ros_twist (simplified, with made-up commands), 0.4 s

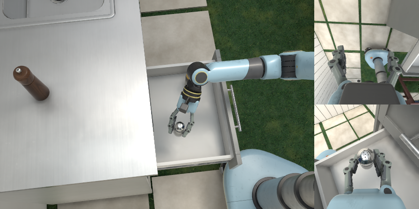R 460 -259 768, 35 67 -66, 88 -47 0, 38. L 611 241 900, -1 0 -100, 0 -100 0, 104. Camera 554 9 1853, -3 -33 -94, -99 11 -1

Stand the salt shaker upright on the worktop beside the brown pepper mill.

right_twist: {linear: {x: 0.004, y: 0.000, z: 0.006}, angular: {x: 0.00, y: 0.00, z: 0.00}}
right_gripper: {position: 0.026}
left_twist: {linear: {x: 0.000, y: 0.000, z: 0.000}, angular: {x: 0.00, y: 0.00, z: 0.00}}
left_gripper: {position: 0.104}
